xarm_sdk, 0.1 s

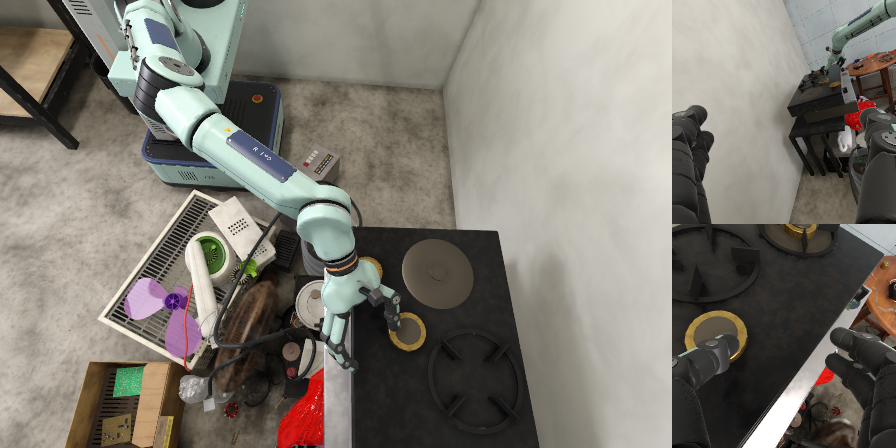R 631 -942 781, 38 -60 -70, -78 -62 11, 94, tips 0 -59 177, 15 58 178, -15 58 178. L 557 37 1011, 39 -92 -7, -86 -34 -38, 152, tips 0 92 177, 15 -91 178, -15 -91 178. Camera 533 -1012 1481, 2 41 -91, 100 5 5
right.set_servo_cartesian([631.0, -942.4, 781.2, 170.8, -44.7, -45.2])
right.set_gripper_position(525)
right.move_thumb(0.0, -59.1, 176.5)
right.move_index(15.2, 57.5, 178.0)
right.move_middle(-15.2, 57.5, 178.0)
left.set_servo_cartesian([556.9, 37.2, 1011.3, -100.3, -67.1, -147.4])
left.set_gripper_position(850)
left.move_thumb(0.0, 92.1, 176.5)
left.move_index(15.2, -90.6, 178.0)
left.move_middle(-15.2, -90.6, 178.0)

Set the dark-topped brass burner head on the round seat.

right.set_servo_cartesian([631.0, -942.3, 781.4, 170.8, -44.7, -45.2])
right.set_gripper_position(529)
right.move_thumb(0.0, -58.9, 176.5)
right.move_index(15.2, 57.8, 178.0)
right.move_middle(-15.2, 57.8, 178.0)
left.set_servo_cartesian([556.8, 37.3, 1011.4, -100.3, -67.1, -147.4])
